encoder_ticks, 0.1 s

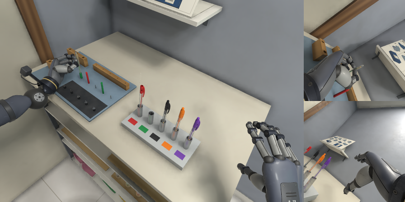R joints 11 61 -39 94 25 38 30, 541 -253 181, 67 61 -42, 31 28 91, 96, tips 15 -12 123, 21 106 124, 4 106 125, -13 107 122, -28 104 102. L joints -10 21 3 87 62 24 56, 548 413 114, 94 -31 15, -31 -95 0, 0, tips 18 -37 107, 18 -55 109, 6 -44 65, -10 -43 57, -22 -41 52. Torso joints 817. Base. Camera 214 -182 553, 58 38 -72, 61 -79 8
2170,2737,1609,3112,2337,2480,2391,96,15,-12,123,21,106,124,4,106,125,-13,107,122,-28,104,102,1935,2291,2081,3037,2748,2321,2687,0,18,-37,107,18,-55,109,6,-44,65,-10,-43,57,-22,-41,52,817,0,0,2048

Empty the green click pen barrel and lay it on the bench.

2169,2737,1610,3113,2337,2480,2391,96,15,-12,123,21,106,124,4,106,125,-13,107,122,-28,104,102,1942,2290,2083,3035,2750,2315,2683,0,19,-42,104,20,-50,106,6,-45,65,-11,-42,58,-21,-40,53,817,0,0,2048
